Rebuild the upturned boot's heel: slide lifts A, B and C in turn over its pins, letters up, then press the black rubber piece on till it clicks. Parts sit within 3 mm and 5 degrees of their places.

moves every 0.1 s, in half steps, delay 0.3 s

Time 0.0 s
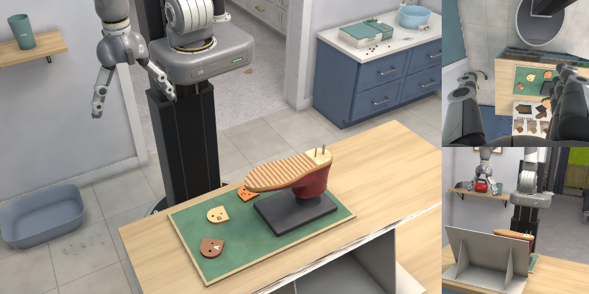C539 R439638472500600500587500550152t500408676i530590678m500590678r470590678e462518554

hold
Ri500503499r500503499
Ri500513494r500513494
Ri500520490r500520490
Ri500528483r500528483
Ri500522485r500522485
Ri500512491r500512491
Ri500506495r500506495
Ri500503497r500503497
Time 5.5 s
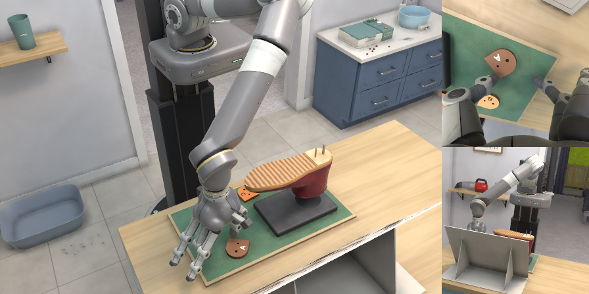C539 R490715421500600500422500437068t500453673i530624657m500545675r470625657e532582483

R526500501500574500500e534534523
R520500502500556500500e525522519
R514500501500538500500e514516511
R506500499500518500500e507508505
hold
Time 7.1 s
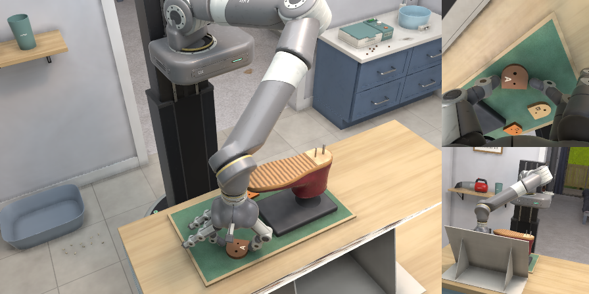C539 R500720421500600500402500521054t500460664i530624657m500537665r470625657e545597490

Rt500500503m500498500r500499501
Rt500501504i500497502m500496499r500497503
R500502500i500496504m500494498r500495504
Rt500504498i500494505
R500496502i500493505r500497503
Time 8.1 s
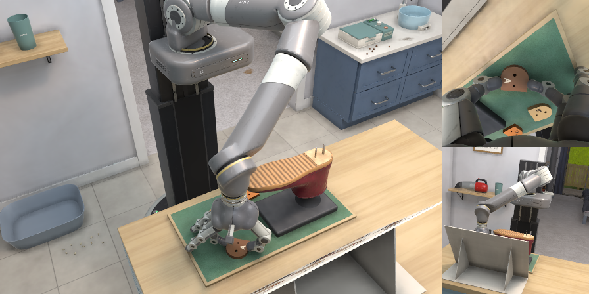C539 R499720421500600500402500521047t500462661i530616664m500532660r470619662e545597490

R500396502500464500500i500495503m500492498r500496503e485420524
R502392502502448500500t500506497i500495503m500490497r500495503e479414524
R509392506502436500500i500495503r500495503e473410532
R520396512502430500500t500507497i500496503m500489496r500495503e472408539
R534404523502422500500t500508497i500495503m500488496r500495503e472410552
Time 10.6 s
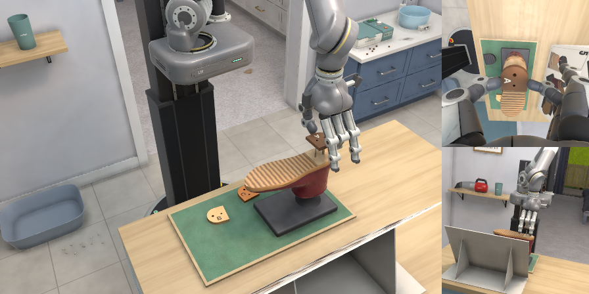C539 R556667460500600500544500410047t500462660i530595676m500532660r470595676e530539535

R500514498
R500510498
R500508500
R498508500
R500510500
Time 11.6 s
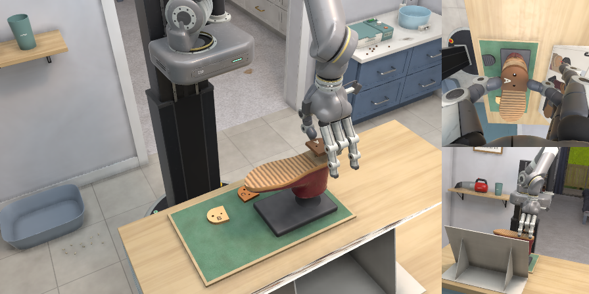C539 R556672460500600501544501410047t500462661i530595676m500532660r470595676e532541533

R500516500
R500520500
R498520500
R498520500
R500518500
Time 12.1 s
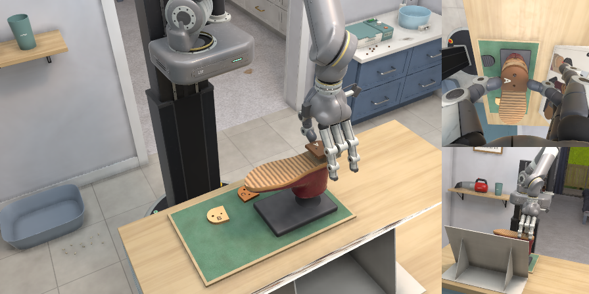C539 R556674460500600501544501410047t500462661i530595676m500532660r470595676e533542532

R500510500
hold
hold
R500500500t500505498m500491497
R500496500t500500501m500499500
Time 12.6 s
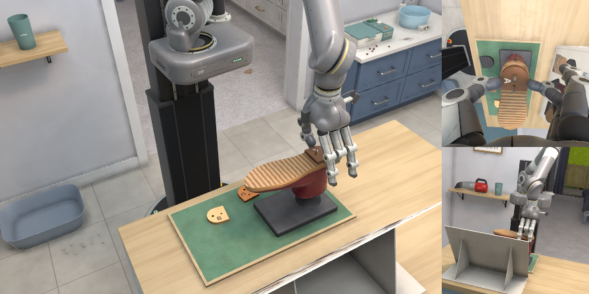C539 R556678460500600501544501410047t500462660i530595676m500532661r470595676e535544531

R500488500t500499501m500502500
R500478500t500497504m500503500
R500464500t500495508i500505497m500508508r500505497e489486516
R498448500t500491513i500516492m500507512r500516491e482480521
R494438501500504500500t500494509i500517491m500507512r500520488e473474521
R483440503500510500500i500520487m500505507r500519488e470472521
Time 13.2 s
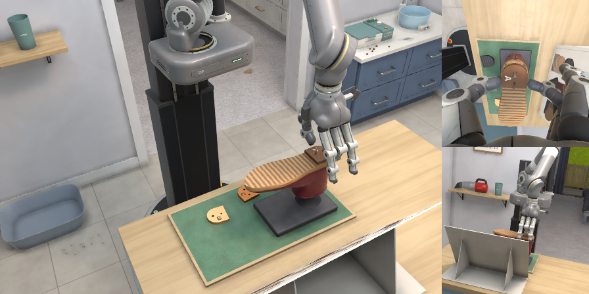C539 R556675460500600501544501410051t500460663i530595676m500534661r470595676e534543532

R460464506502524500500t500497502i500514489r500515489e474476517
R435490510502538500500t500500499i500511491r500509493e479482514
R412508511500552500500i500506495r500506495
R398518513500562502500t500502498i500504497
R392528512502566502500r500502498
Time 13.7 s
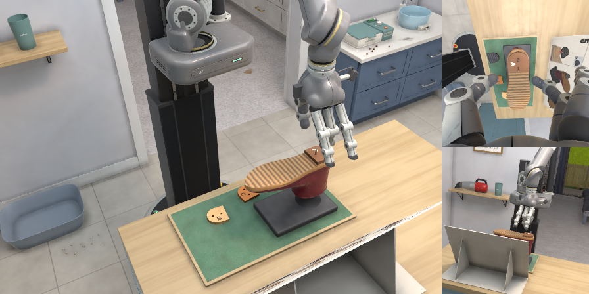C539 R547662461501600501527501404070t500451675i530621660m500545675r470621660e526535538

R395536506500566502500
R399546497500564502500
R404554491500564500500r500501500e527528456
R409562484500562500500
R416568482500560502500
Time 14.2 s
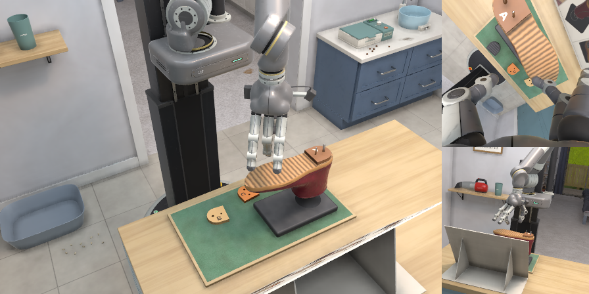C539 R522669463501600500472501404068t500453673i530625657m500545675r470624657e523534538

R421574476500558502500
R428578472498554502500
R433582469498552502500
R439584468498548500500e514578409
R457586469498538500500e510582418
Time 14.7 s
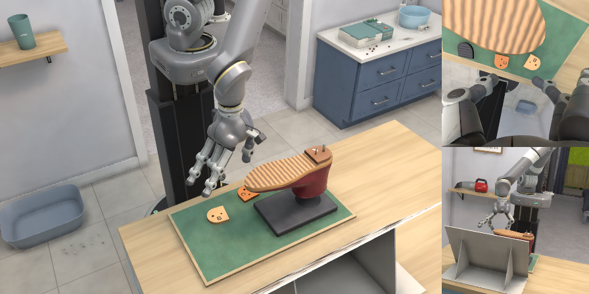C539 R498688458501600501424501435068t500453673i530625657m500545675r470625657e531545519

R475584471498526502500
R492566478498512502500
R503544486498502500500
R505520493498500500500
hold
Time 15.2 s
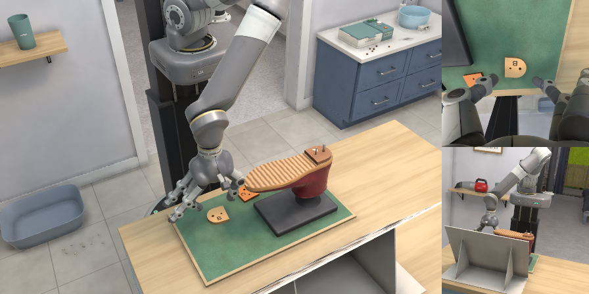C539 R486711450500600501406500467068t500453673i530625657m500545675r470625657e534566495

R502498498
hold
hold
hold
R500512500t500505493m500495493
R500524500500498500500t500505492
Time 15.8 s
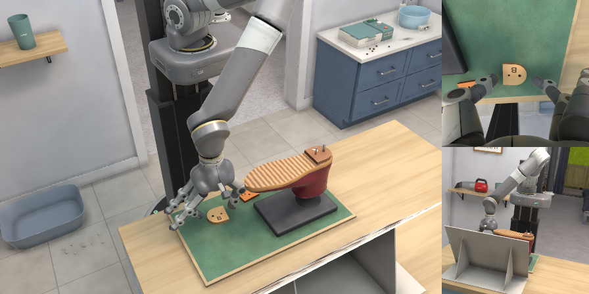C539 R486715449500600500406500467068t500453673i530625657m500545675r470625657e535571492

R500526500t500505492m500495492
R500520500t500503494m500496492
R500514500m500496493
R500510500m500495495
R500508500t500501497m500495497
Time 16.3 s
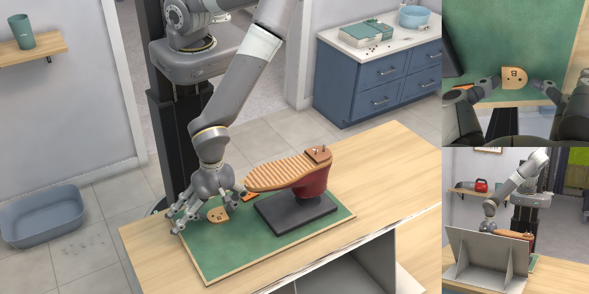C539 R486720449500600500406500466055t500460664i530625657m500538665r470625657e535575489

R500506502t500502496
Rt500503497m500495499
Rt500501501m500499500
Rt500501503i500498502m500495498r500499501
Rt500502503i500496503r500497503
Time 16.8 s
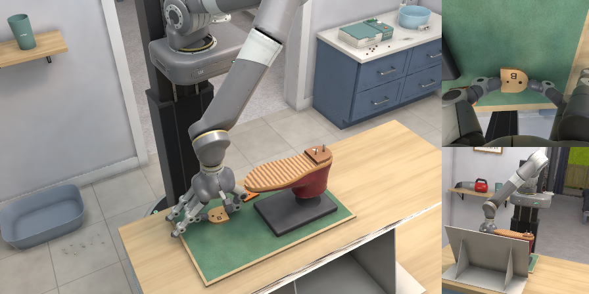C539 R486722449500600500406500466046t500463658i530625657m500532660r470625657e535576488

R500496500t500503500i500496504m500494498r500496504
R498488500i500496503r500496504
R491472502i500494504
R485452505500496500500t500504498i500495504m500494498r500498502
R486428508500482500500t500505498i500493505m500493498r500498502
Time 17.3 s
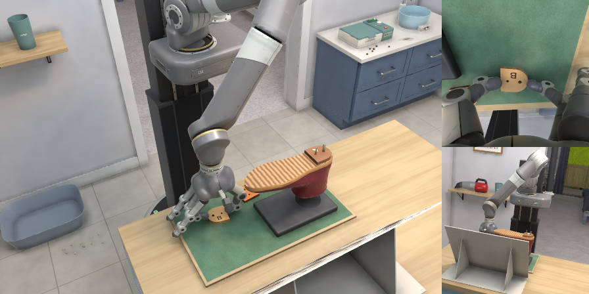C539 R486721449500600500406500466045t500463660i530621660m500531660r470621660e534576489

R496410511500464500500i500494505m500492498r500497502e485422548
R513402515500442500500t500506498i500493504r500497503e481412564
R531402516500422500500i500495503m500490497r500497502e475408575
R539404518502412500500t500507497i500496502m500489496r500494504
R542406516502410502500t500508497i500496503r500493505
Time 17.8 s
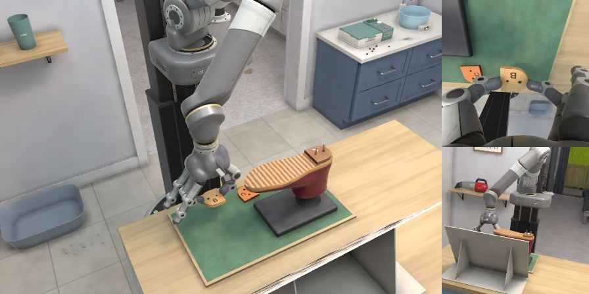C539 R485700451500600499418500443045t500463660i530611668m500531660r470616664e530557499

R546412515502410502500t500508496i500495503m500488495r500493505
R550418516502410500500t500509496i500494503m500487495r500494504
R556426515502410500500
R561436512502410502500t500510496i500495502m500485495r500497502e457460555
R569448509502410502500i500496502m500485494r500496502e467472543
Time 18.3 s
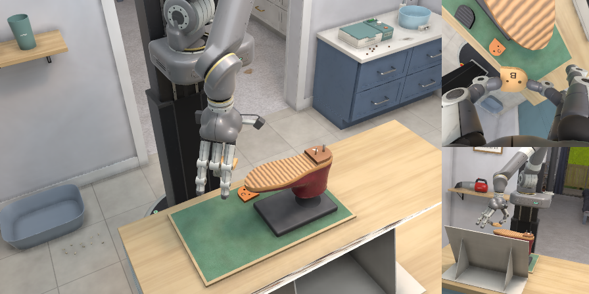C539 R497675456501600499489499401045t500463660i530604672m500531660r470608670e517534521

R576458509502410500500i500495503m500484494r500496502e472480529
R580470507502410500500
R586480507502410500500i500497502r500496502
R593490506500412500500
R597498505500412500500r500496502
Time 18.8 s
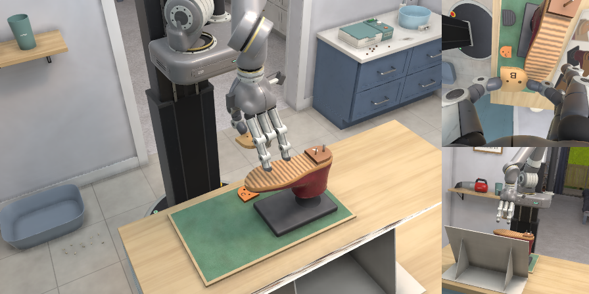C539 R514663459500600499562499421045t500463660i530598675m500531660r470602673e508527532

R599504505500412500500
R599506503500414498500i500499500r500497501e533518488
R595510502500418498500
R585516504500426500500r500497501
R559524501500448498500
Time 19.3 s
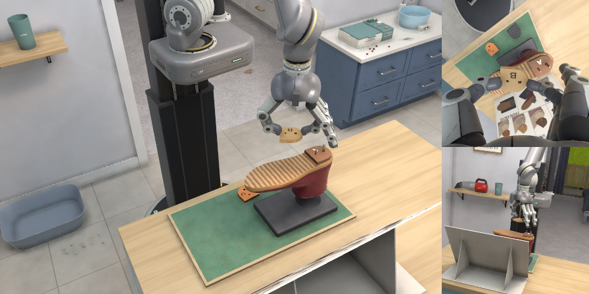C539 R540661461499600500600501495045t500463660i530595676m500531660r470598675e510528531

R533526500500472498500
R510516500
hold
R498500502
hold
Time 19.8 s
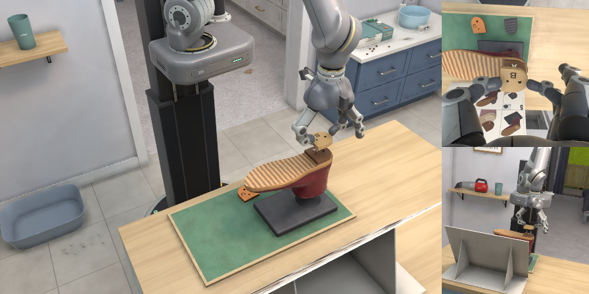C539 R557667461499600500590501544045t500463660i530594676m500531660r470595676e519533526

hold
R500508500498500502500
R500514500495498503500
R500514498
R500510498
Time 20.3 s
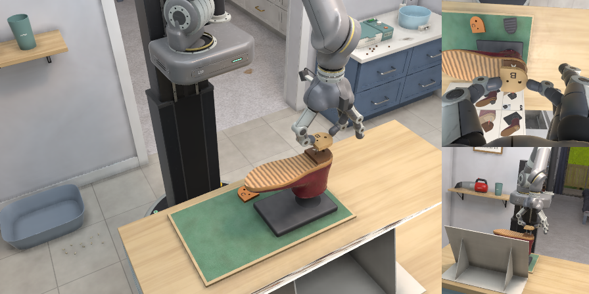C539 R556667461499600500590501544045t500463660i530594676m500531660r470595676e519534526

R498508500
R498508500
R500510500
R500510500
R500506500
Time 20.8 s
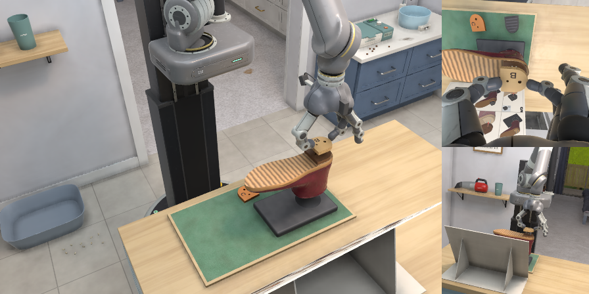C539 R556670461498600498589502545045t500463660i530594676m500531660r470595676e521535526

hold
hold
hold
R500508500
R500516500
R500520500
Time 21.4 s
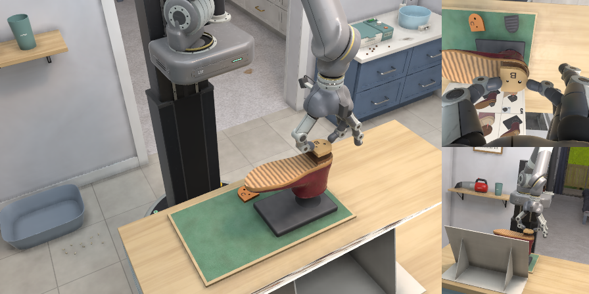C539 R556672461498600498589502545045t500463660i530594676m500531660r470595676e522536525

R500518500
R500510500
hold
hold
R500498500t500505498m500492498
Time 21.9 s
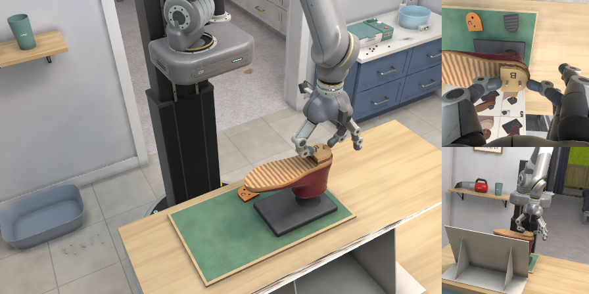C539 R557676461498600498589502545045t500463660i530594676m500531660r470595676e523537524

R500494500t500500501m500499500
R500488500t500498503m500501500
R498480500t500497504m500503500
R498464500t500495507i500507497m500509508r500507497
R498450502t500493512i500518490m500512514r500516491
R491450504t500495508i500520489r500517490e477480524
